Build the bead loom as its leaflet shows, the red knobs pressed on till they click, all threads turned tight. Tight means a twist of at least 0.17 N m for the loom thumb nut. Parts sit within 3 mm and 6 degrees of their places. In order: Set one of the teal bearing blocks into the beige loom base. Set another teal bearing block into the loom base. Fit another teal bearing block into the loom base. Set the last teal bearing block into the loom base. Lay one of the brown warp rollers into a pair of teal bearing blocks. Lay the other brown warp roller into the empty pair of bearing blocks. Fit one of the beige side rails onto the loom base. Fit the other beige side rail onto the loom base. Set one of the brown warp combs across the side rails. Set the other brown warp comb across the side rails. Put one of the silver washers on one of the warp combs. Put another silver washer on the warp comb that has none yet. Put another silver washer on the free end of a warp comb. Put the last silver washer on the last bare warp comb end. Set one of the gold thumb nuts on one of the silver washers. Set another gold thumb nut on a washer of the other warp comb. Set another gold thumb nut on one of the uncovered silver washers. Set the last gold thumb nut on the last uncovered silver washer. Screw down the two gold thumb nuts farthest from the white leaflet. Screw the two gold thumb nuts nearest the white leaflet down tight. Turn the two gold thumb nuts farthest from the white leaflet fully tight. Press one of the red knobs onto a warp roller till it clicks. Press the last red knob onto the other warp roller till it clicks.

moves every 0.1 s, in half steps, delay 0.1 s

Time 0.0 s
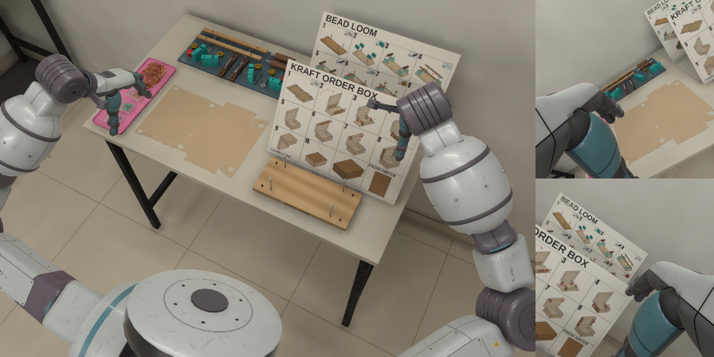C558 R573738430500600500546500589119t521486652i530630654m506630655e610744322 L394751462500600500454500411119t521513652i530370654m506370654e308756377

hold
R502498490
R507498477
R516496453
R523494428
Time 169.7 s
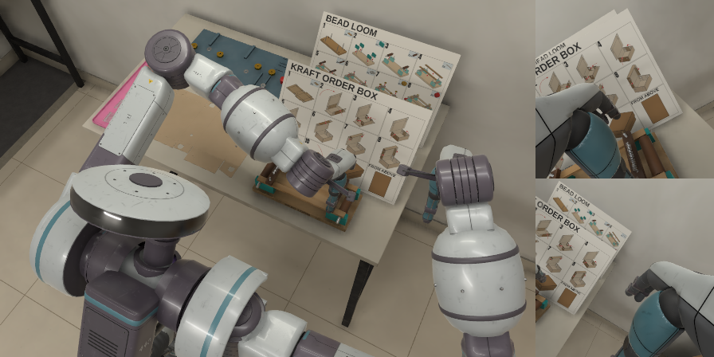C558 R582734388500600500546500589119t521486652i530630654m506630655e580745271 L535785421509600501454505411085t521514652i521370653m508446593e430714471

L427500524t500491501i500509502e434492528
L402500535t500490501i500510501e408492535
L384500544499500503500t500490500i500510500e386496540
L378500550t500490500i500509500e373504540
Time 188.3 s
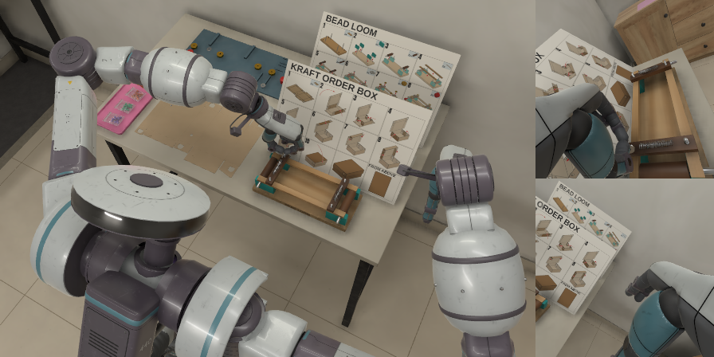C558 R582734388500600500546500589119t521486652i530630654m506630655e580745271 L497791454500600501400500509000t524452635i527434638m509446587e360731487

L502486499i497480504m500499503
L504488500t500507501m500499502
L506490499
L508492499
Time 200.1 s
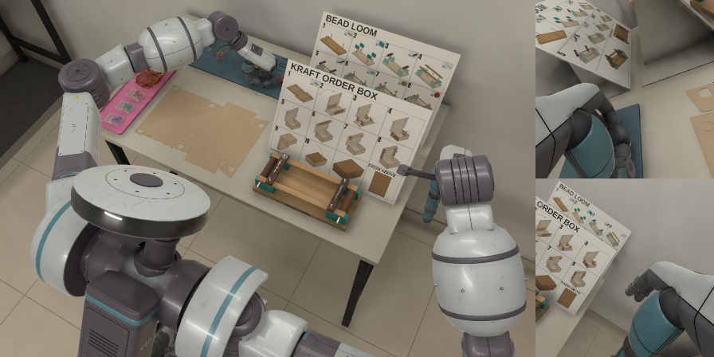C558 R582734388500600500546500589119t521486652i530630654m506630655e580745271 L478811537500600501401500514001t524458634i527430636m509445583e356752488

L453420425
L451416415498498501500e424458477
L456422408e429456475
L463436398e437468476
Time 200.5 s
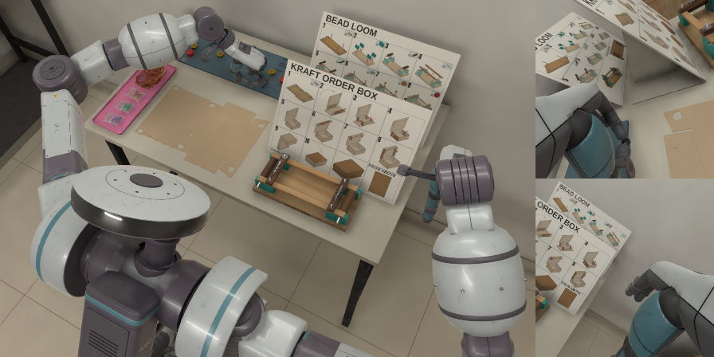C558 R581734388500600500546500589119t521486652i530630654m506630655e580745271 L470795523500600502401500512001t524458634i527430636m509445583e342744484

Re500500500 L470454389e441476476
L479478380496498502500e453486479
L494486375498498501500e468482483
L512502372e486488493
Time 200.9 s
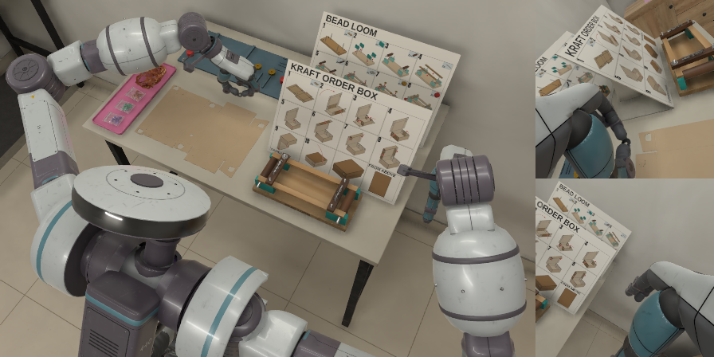C558 R582734388500600500546500589119t521486652i530630654m506630655e580745271 L464785502500600502401500511001t524458634i527430636m509445583e329738479

L532500376e512486503
L552502382498500501500e537480514
L568498388e562474520
L581500398e585474528
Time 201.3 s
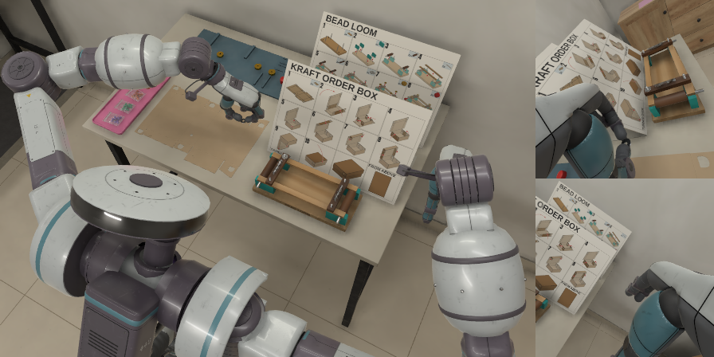C558 R581734388500600500546500589119t521486652i530630654m506630655e580745271 L469785476499600502401499511001t524458634i527430636m509445583e331735479

L592502406e600472527
L603502416499498498500
L609502425
L614498431499498498500e630480516
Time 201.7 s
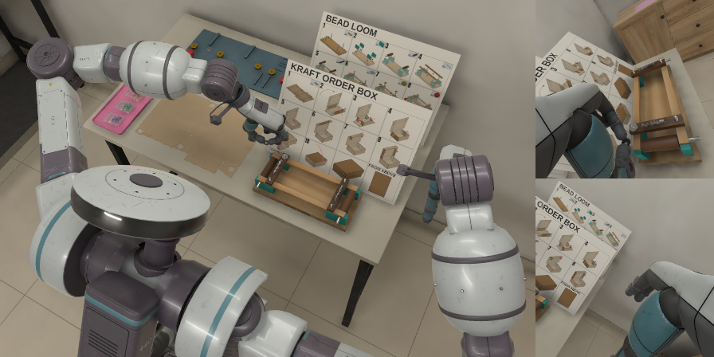C558 R581734388500600500546500589119t521486652i530630654m506630655e580745272 L485785459499600501401499511000t524458634i527430636m509445583e351729484

L614500438e632472506
L619500442e632476500
Re498498496 L619502448e634488495
L618508456499498498500e627496489
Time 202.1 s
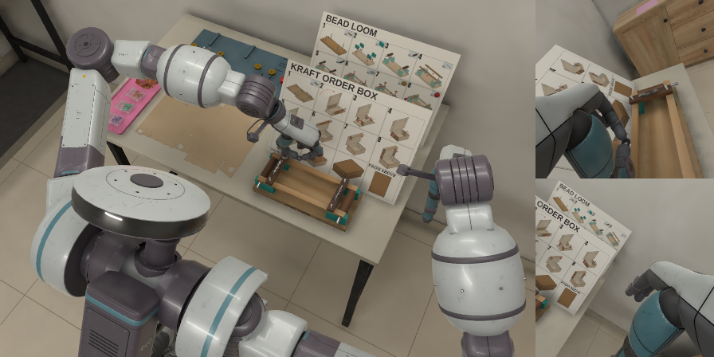C558 R582734388500600500546500589119t521486652i530630654m506630655e581746272 L511785443499600501400499509000t524458634i527430636m509445583e378724486

L610518462e616502485
L591532468
L572534479
L544530491
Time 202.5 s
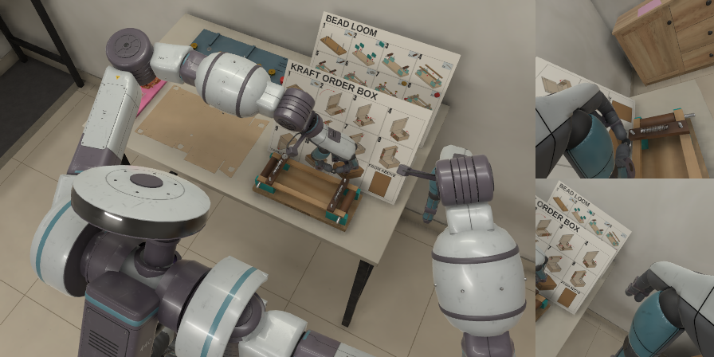C558 R582734387500600500546500589119t521486652i530630654m506630655e580745272 L533788435499600500400499509000t524458634i527430636m509445583e403724484

L523520496
L506510499
hold
hold
